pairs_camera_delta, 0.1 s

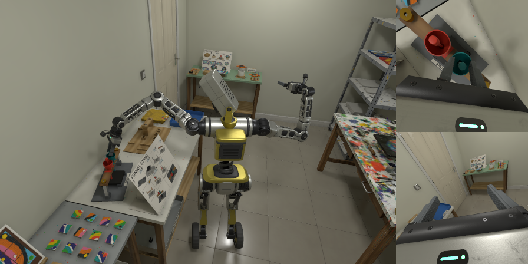R 624 -348 1651, -36 -44 82, 93 -5 37, 110. L -557 126 1473, -38 88 30, -55 -48 69, 34. Base. Camera 1929, 3 -83 -55

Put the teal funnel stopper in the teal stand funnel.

L: position x=+3 y=-6 z=-2 | base forward=+0 left=+0 turn_left=+0.0
